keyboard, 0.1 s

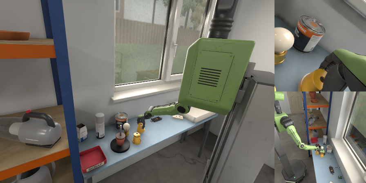R 84 728 1028, 0 100 0, -52 0 86, 51, tips 15 14 124, 21 80 125, 4 79 125, -13 74 122. Base. Camera 812, 3 36 93, 100 -7 0

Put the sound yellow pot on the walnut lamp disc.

> r10 x15
